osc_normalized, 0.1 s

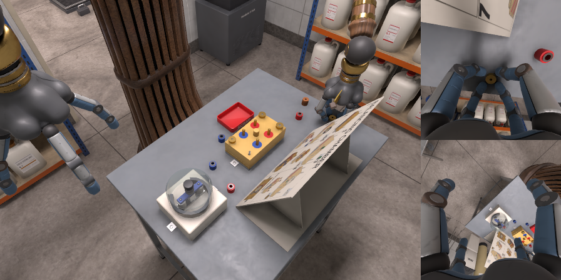R 412 -628 372, 0 0 -100, 10 99 0, 195, tips 0 -110 179, 109 0 179, 0 109 179, -109 0 179. L 709 150 18, 0 0 -100, -65 -76 0, 36, tips 0 27 179, 28 0 179, 0 -28 179, -27 0 179. Base. Camera 868 -687 816, -43 46 -78, 76 65 -5

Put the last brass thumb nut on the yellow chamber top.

[0.000, 0.000, 0.000, 0.000, 0.000, 0.000, -1.00, 0.000, 0.000, 0.000, 0.000, 0.000, 0.000, 0.000, 0.000, 0.000, 0.000, 0.000, 0.000, 0.000, 0.000, 0.000, 0.000, 0.000, 0.000, 0.69, 0.000, -0.030, -0.001, -0.020, 0.003, 0.003, 0.003, 0.030, 0.005, 0.033, -0.003, 0.005, 0.000, 0.000, 0.000]
